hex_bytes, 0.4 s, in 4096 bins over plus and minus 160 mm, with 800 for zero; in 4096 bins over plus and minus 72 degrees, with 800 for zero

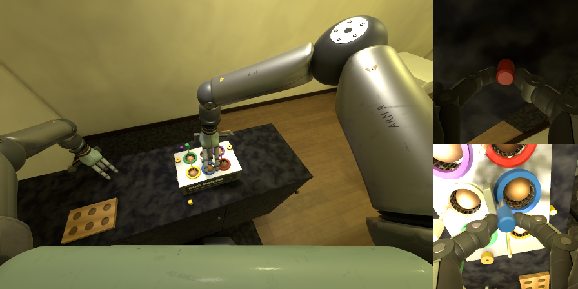R -36 537 366, -6 99 -8, 20 -7 -98, 11, tips 0 -15 143, 23 77 145, 0 14 146, -23 78 145. L -624 706 395, 1 100 0, -85 1 53, 13, tips 0 16 145, 23 -79 145, 0 -15 146, -23 -78 145. Base. Head 0 52. Camera 1613, 0 79 62, 100 0 0

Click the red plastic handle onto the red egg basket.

7917BA86B7AA897811FFF800800800800800800800800800800800800804806805800800800FFA800800800800800800800800800800800800800800800800800
